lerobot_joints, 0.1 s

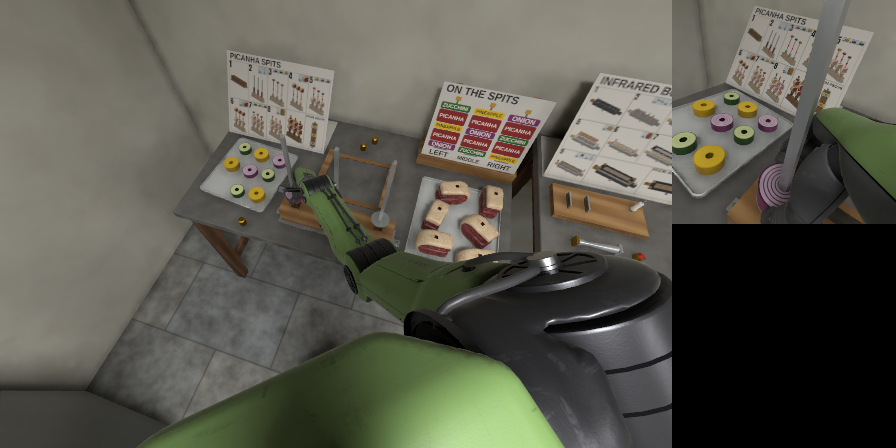R joints 28 -1 47 -30 33, 661 -119 143, 21 35 -91, 91 -42 4, 48, tips 15 15 125, 24 77 125, 6 78 126, -10 40 64. Torso joints 875. Base. Camera 111 -27 893, 46 -20 -87, -40 -92 0
{"j1.pos": 27.7, "j2.pos": -1.5, "j3.pos": 47.4, "j4.pos": -29.8, "j5.pos": 32.8, "grip.pos": 50, "thumb_x.pos": 15.2, "thumb_y.pos": 15.0, "thumb_z.pos": 124.8, "index_x.pos": 24.0, "index_y.pos": 76.9, "index_z.pos": 125.4, "middle_x.pos": 5.9, "middle_y.pos": 78.4, "middle_z.pos": 125.6, "ring_x.pos": -10.0, "ring_y.pos": 40.2, "ring_z.pos": 64.2, "t1.pos": 875.1, "forward.pos": 0.0, "left.pos": 0.0, "turn_left.pos": 0.0}

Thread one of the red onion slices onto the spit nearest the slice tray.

{"j1.pos": 27.8, "j2.pos": -1.5, "j3.pos": 47.4, "j4.pos": -29.8, "j5.pos": 32.8, "grip.pos": 48, "thumb_x.pos": 15.3, "thumb_y.pos": 15.0, "thumb_z.pos": 124.8, "index_x.pos": 24.0, "index_y.pos": 76.9, "index_z.pos": 125.5, "middle_x.pos": 5.9, "middle_y.pos": 78.4, "middle_z.pos": 125.6, "ring_x.pos": -10.0, "ring_y.pos": 40.1, "ring_z.pos": 63.7, "t1.pos": 875.1, "forward.pos": 0.0, "left.pos": 0.0, "turn_left.pos": 0.0}
